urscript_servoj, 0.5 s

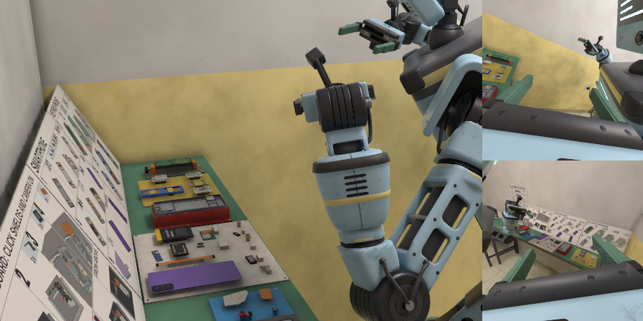R joints 114 120 -61 140 -4 39 -84, 322 -291 361, 54 84 -7, 79 -48 37, 110. L joints 54 32 23 141 -65 82 3, 334 191 299, 20 -97 -10, -96 -22 20, 110. Torso joints 380. Base. Camera 194 1258 501, 28 -92 -29, -96 -28 -4
servoj([1.9958, 2.0996, -1.0718, 2.4385, -0.0754, 0.6730, -1.4594]) # right
rq_move(0) # right
servoj([0.9358, 0.5553, 0.4087, 2.4648, -1.1404, 1.4381, 0.0508]) # left
rq_move(0) # left
set_torso([0.380])
set_base([0.000, 0.000, 0.0000])

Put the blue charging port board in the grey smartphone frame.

servoj([1.9958, 2.0996, -1.0737, 2.4387, -0.0755, 0.6730, -1.4606]) # right
servoj([1.1033, 0.5673, 0.1590, 2.4011, -1.2172, 1.4622, 0.2519]) # left
set_base([0.000, 0.000, 0.0003])
